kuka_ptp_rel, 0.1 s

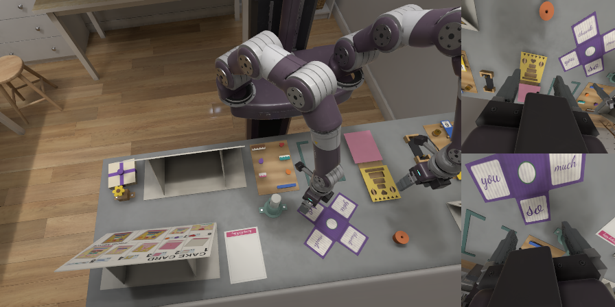R joints -30 42 29 86 1 22 -11, 413 18 96, 1 1 -100, 65 -76 0, 94. L joints 17 34 11 101 0 35 -16, 448 305 212, -1 0 -100, 0 -100 0, 70. Torso joints 815. Base. Camera 668 -259 1005, -47 2 -88, 14 99 -5

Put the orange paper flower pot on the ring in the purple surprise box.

R: PTP_REL {A1 1.37, A2 -3.62, A3 -0.35, A4 2.46, A5 -0.06, A6 1.53, A7 -1.30}
R: GRIP(64.0)
L: PTP_REL {A1 -0.64, A2 4.26, A3 -0.36, A4 -4.20, A5 0.01, A6 0.30, A7 0.64}
